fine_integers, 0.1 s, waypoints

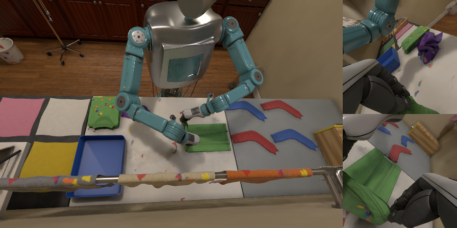R 548 -104 131, -1 -3 -100, 36 93 -3, 0, tips 16 36 126, 21 50 126, 8 49 124. L 417 -80 135, -2 -17 -99, 12 98 -17, 0, tips 15 -36 125, 22 -50 126, 5 -49 126. Base. Camera 714 -319 905, -41 21 -89, 29 95 9
54836,-10415,13063,-5719,-30883,488,0,1643,3598,12564,2104,5028,12562,794,4917,12449,41693,-7982,13507,-1860,-31168,2672,0,1519,-3582,12483,2175,-4987,12553,486,-4923,12571,0,0,0

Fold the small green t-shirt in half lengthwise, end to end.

54757,-10518,13036,-5665,-30898,428,0,2016,7526,10573,1861,2691,11366,530,3912,11894,41694,-7973,13507,-1858,-31168,2673,7,1969,-7198,10696,1775,-2531,11291,501,-3671,11848,566,2319,-3
